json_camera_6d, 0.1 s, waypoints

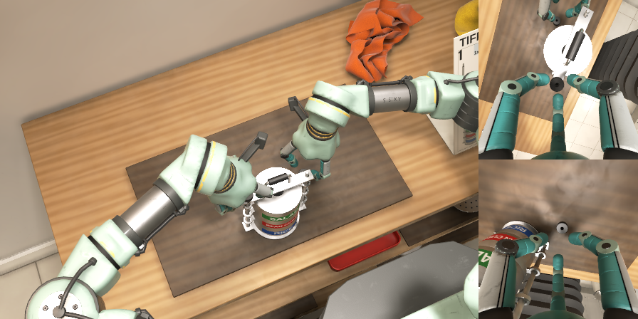R 147 7 1222, -7 45 89, 100 3 7, 36, tips 0 -26 147, 23 13 147, -23 13 147. L 14 59 1065, 30 21 93, 93 15 -34, 32, tips 0 24 147, 21 -12 147, -20 -12 146. Base. Camera 1205, -3 -43 -90
{"right": {"position": [0.147, 0.007, 1.222], "rotation": [-0.009, -0.894, 0.449, 0.997, 0.026, 0.070], "gripper": 0.036, "thumb": [0.000, -0.026, 0.147], "index": [0.023, 0.013, 0.147], "middle": [-0.023, 0.013, 0.147]}, "left": {"position": [0.014, 0.059, 1.065], "rotation": [0.214, -0.965, 0.153, 0.929, 0.153, -0.338], "gripper": 0.032, "thumb": [0.000, 0.024, 0.147], "index": [0.021, -0.012, 0.147], "middle": [-0.020, -0.012, 0.146]}, "base": [0.000, 0.000, 0.000]}

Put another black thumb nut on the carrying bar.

{"right": {"position": [0.147, 0.013, 1.246], "rotation": [0.001, -0.900, 0.436, 1.000, -0.010, -0.023], "gripper": 0.036, "thumb": [0.000, -0.026, 0.147], "index": [0.023, 0.013, 0.147], "middle": [-0.022, 0.014, 0.146]}, "left": {"position": [0.014, 0.054, 1.054], "rotation": [-0.101, -0.985, 0.138, 0.894, -0.151, -0.423], "gripper": 0.031, "thumb": [0.000, 0.023, 0.147], "index": [0.020, -0.013, 0.147], "middle": [-0.021, -0.012, 0.146]}, "base": [0.000, 0.000, 0.000]}
